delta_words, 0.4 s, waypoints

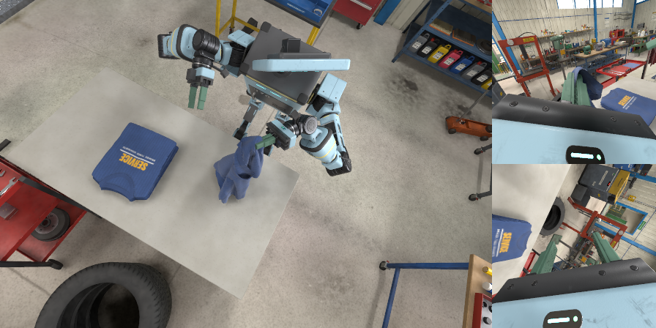R -64 729 515, -11 53 -84, 47 -72 -51, 68. L 152 718 374, -86 -6 -50, -49 38 79, 3. Base. Camera 2043, 14 91 38, 99 -15 0

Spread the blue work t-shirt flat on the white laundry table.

R left 10 down 6 away 11 tipnear 7 ccw 12 tipleft 9 L right 8 up 41 away 2 tipnear 8 ccw 3 tipright 7 close 2
